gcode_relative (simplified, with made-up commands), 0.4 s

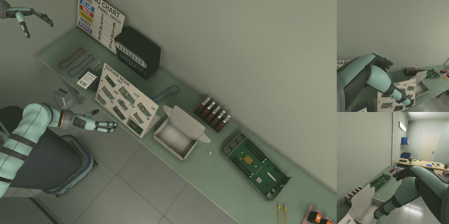R 424 -429 1437, 73 -3 -68, 13 -97 19, 81, tips 13 -10 103, 18 89 104, 3 90 105. L 455 18 1489, 4 -86 -50, -100 -7 3, 81, tips 13 10 103, 18 -89 104, 3 -89 105. Base. Camera 352 -730 2149, 34 22 -92, 72 -69 10

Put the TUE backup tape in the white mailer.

T1 G91 G1 X-0.3 Y3.3 Z1.0 A-0.1 B0.0 C0.0 S80.6
T2 G91 G1 X-0.1 Y3.2 Z0.0
M100 (base) 2.0 -19.4 0.9
